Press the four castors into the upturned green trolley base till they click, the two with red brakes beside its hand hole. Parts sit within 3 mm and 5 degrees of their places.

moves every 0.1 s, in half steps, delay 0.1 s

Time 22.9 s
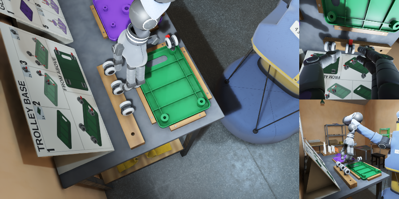C570 R466701341469594485543500409047t500464677i515534678m485534678e485606460

hold
hold
hold
hold
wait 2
R500504500
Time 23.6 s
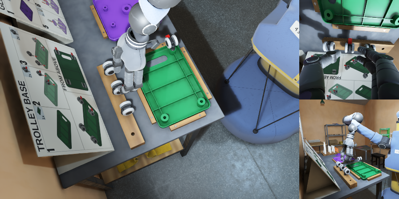C570 R466701340468594486541500409047t500464677i515534678m485534678e485606458

R499512498
R495524497500502500500
R493534494
R491538496
R489532495e489516495
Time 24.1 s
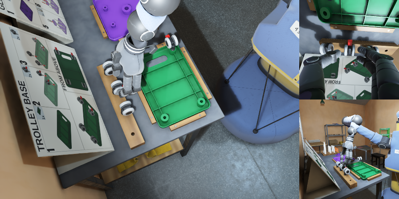C570 R464708340469594486540500408047t500464677i515534678m485534678e483608457

R493524496
R497516495
hold
hold
R502498500
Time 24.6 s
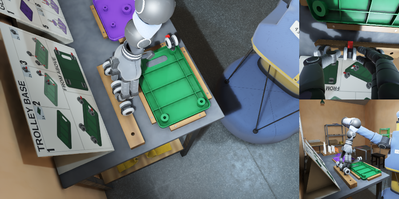C570 R462713339468594486540500408047t500464677i515534678m485534678e481611455

R502498500t500505500i500495500m500496500
hold
Rt500505500i500495500m500496500
Rt500505500i500495500m500496500
Rt500505500i500495500m500496500
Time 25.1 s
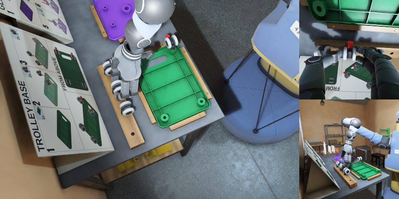C570 R462713339468594486540500408038t500469677i515529678m485530678e481611455

Rt500505500i500495500m500496500
Rt500500499i500500499m500496500
Rt500511496i500492497m500493498
Rt500522491i500483494m500485495
Rt500531487i500477492m500479492
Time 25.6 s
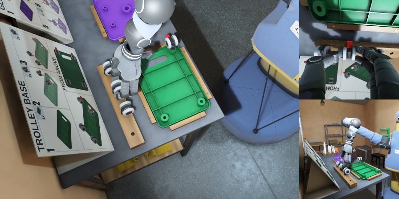C570 R462713339468594486540500408032t500472676i515526678m485527678e481611455

Rt500529488i500477492m500478492
hold
hold
R504484499
R504468501
R503446503500496500500
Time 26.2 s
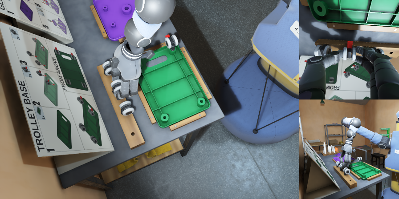C570 R462711339468594486540500408030t500474676i515526677m485527678e482610456

R505432505500488500500e517484525
R508428510502478500500e518488537
R510434517504468501500e515498547
R511452523504462499500e511512556
R512466526502460499500e506520557
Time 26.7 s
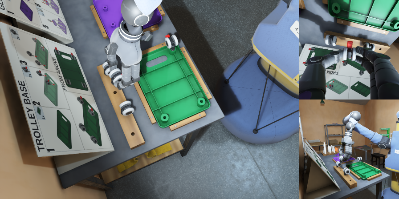C570 R464696342471594481557501418030t500474676i515526677m485527678e486607463

R514476528502462499500e504524557
R513482530502462500500e503528554
R515488531502462500500e503532554
R515492531502460499500e502534550
R515494531504460499500
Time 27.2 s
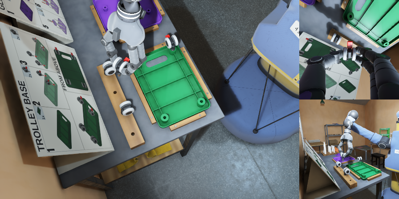C570 R467691349480594474582502443030t500474676i515526677m485527678e487612478

R515494531502462499500
R517496531502462500500
R515498532502462500500
R515500531504462499500e504526534
R516502529504462499500e505522530
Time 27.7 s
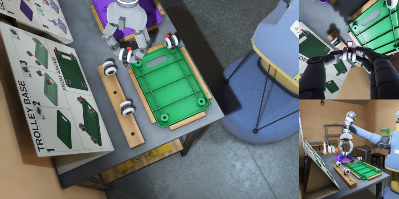C570 R471691358490595470597502475030t500474676i515526677m485527678e488621489

R514504526502462499500e503524530
R512508528502462499500
R512514526502460499500
R513518524504460501500
R510524519504462501500
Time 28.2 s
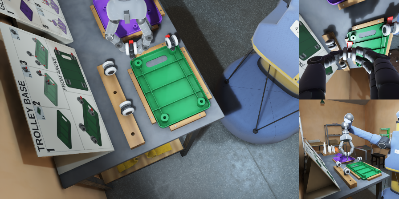C570 R474694365502596471599501511030t500474676i515526677m485527678e489626495

R510526517502464499500
R507528514502468499500e498516510
R506524510502476500500
R505510503502488500500
hold
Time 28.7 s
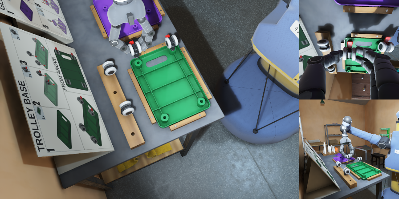C570 R476701368510596474592501538030t500474676i515526677m485527678e488630497

hold
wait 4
R502508499t500527489m500477491
R502518499499498498500
R500524500
R500522500
